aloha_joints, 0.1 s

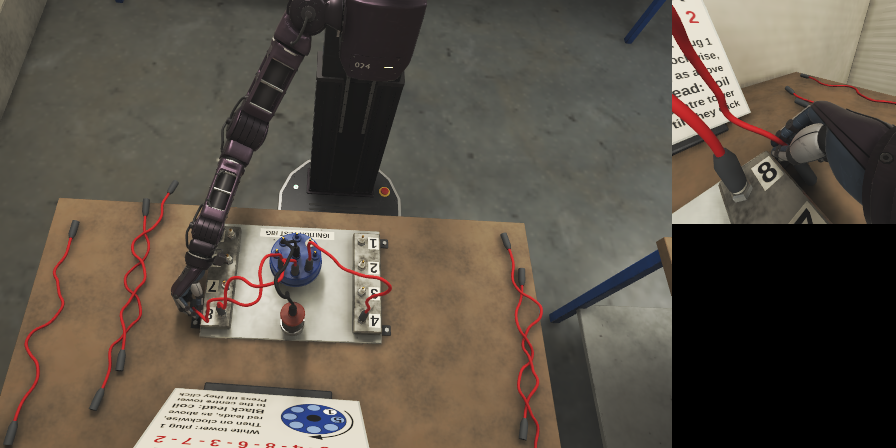R joints 32 27 -6 46 15 -23 67, 651 -395 877, 62 31 -72, 50 -86 7, 0, tips 13 33 105, 20 42 105, 5 41 106, -8 34 55, -18 33 50. Torso joints 771. Base. Camera 983 -153 2069, -44 7 -90, -2 100 8
[0.559, 0.463, -0.112, 0.809, 0.269, -0.394, 1.178, 0.00, 0.013, 0.033, 0.105, 0.020, 0.042, 0.105, 0.005, 0.041, 0.106, -0.008, 0.034, 0.055, -0.018, 0.033, 0.050, 0.771, 0.000, 0.000, 0.000]

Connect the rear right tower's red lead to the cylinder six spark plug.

[0.457, 0.567, -0.111, 0.945, 0.393, -0.434, 1.153, 0.00, 0.013, 0.038, 0.105, 0.020, 0.038, 0.105, 0.005, 0.038, 0.106, -0.008, 0.034, 0.055, -0.018, 0.033, 0.049, 0.771, 0.000, 0.000, 0.000]
